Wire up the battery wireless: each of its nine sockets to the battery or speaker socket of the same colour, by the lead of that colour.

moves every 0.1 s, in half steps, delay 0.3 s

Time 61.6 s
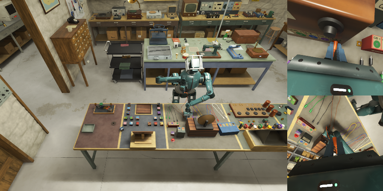C544 R620826593516598493553497585012e544796620 L638910543499576435400500502011e702828586

hold
hold
hold
R499504493498504499500 L500494504
R499516472493512501500 L498480517
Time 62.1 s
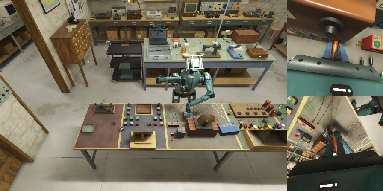C544 R620826593516598493553497585012e544796620 L638910543499576435400500502022e702828586

R496530446485520499500 L498462530
R492544415479532498500 L500444543
R490556393472540497500e499518488 L503430551501498498500
R491562383469542495500e503518486 L504424558
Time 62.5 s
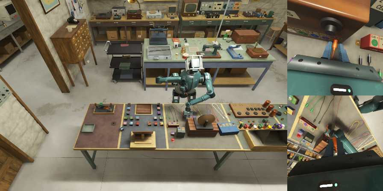C544 R620828589515598489558500582012e544797620 L638907546499576435400500502022e702826586

R490562380468542492500e506522480 L512420556504500502509
R489560382468540488500e508528477 L532424543508500506500
R490560380466538487500e509530473 L553430532513500509500
R490560380467538485500 L569436527517502511500
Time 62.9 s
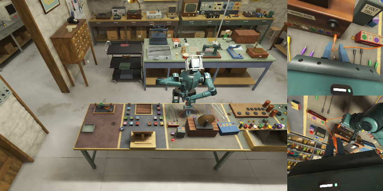C544 R618841566512593465579513560012e544801617 L639891558499576435400500502022e705816586

R491558383466538482500 L577442526519502512500e617462527
R492560381465536480500 L579446525519500512500e617470536
R491558383466534478500 L578448523519500512500e615482544
R489556386465532475500 L573452520519500512500e607490549
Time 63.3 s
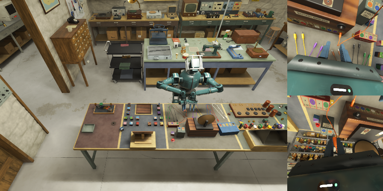C544 R615854539507581442594514530012e547807611 L651876565492582443400493503031e722805589

R492558399466528478500 L562458519517500511500
R496556426478516486500 L546468515512500506500
R499548454492506494500 L529478509507500504500
R499532477 L516488504504500502500
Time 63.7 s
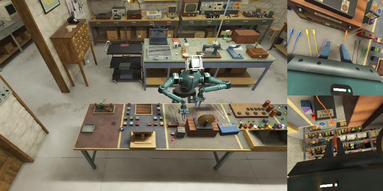C544 R613867514501563422600502503012e552818602 L668865570485588454401483501031e747801598

R498516490 L508494502504500502500
R500506496 L504498500
R501502498 L502500501
hold
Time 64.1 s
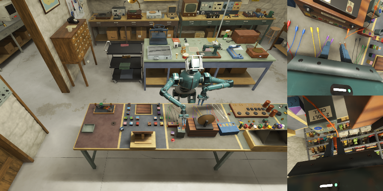C544 R613876505500558418600498498012e557827598 L673861572482589459402480501031e757801604

L500500500
R500500500
hold
R500504500
R498512499497500501500
R496520500
R496522500499500502500
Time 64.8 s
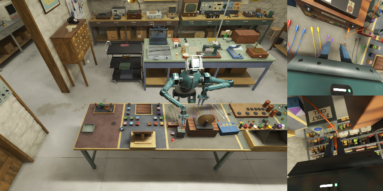C544 R613876505500558418600498498012e558827598 L674860572482590460402480500031e758801605

R496522500
R498518499
R500514500
R500512500
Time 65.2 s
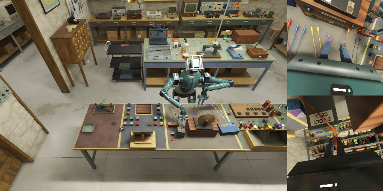C544 R612880505499557418600499498012e558829598 L674860572482590460402480500031e758801605

R500510500
hold
hold
R502512501
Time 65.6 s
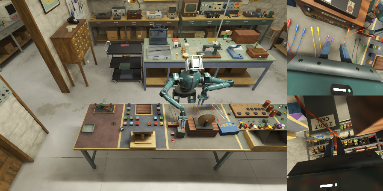C544 R612883505499557418600499498012e558831597 L674860572482590460402480500031e758801605

R502520501
R501526503
R501528503
R502534501
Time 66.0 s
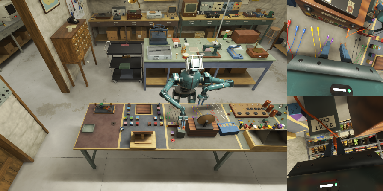C544 R612884505499556417600499498012e558832597 L674860572482590460402480500031e758801604

R500538500
R500538500
hold
R502520501
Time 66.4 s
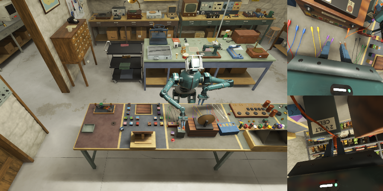C544 R612885505499554416600499498012e558833597 L674860573482589459402480501031e758801604

R502510501
R502504501
R502498501
R502496501
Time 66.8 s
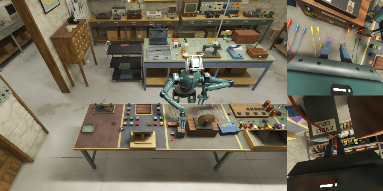C544 R612886505499555417600499498012e558834597 L674861572482590460402480500031e758801604

hold
hold
R501496503500500500511
hold
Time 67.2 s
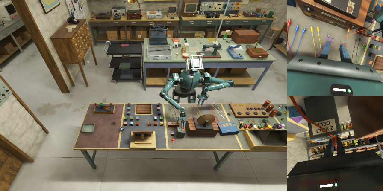C544 R612886505499557418600499498012e558833597 L674861572482590460402480500031e758801605

hold
R498502499
R500494509 L504504493
R500480527 L509508482
R499460549 L516514465
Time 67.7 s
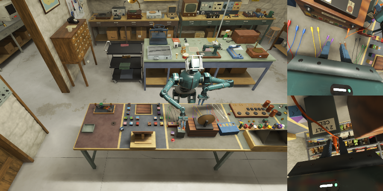C544 R612885505499557418600499498023e558832597 L674860572482590460402480500031e758801605

R500442570 L524522449
R495438583501504494500e457466534 L535530437498502499500
R485444585503510486500e451472542 L544536433496502498500
R469470572507518474509e448492547 L556540439496502495500
